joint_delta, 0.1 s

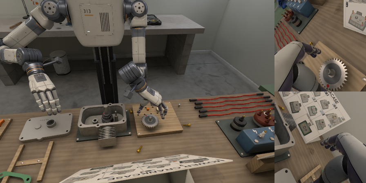R joints 24 57 -34 127 37 -53 18, 517 -198 169, 34 2 -94, 77 57 29, 96, tips 15 -12 123, 21 106 124, 4 106 125, -13 107 122, -28 104 102. L joints 27 0 -17 97 -33 -115 68, 556 215 102, 0 0 -100, -36 -93 0, 96, tips 15 10 124, 23 -104 125, 6 -104 125, -10 -40 66, -22 -39 60. Torso joints 784. Base. Camera 991 64 604, -76 14 -63, 16 99 3

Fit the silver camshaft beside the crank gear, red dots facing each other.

Rt500500500i500500500r500500500 L494499502483502521511499t500499501i500500500m500500500r500500499l500500500 B500500500
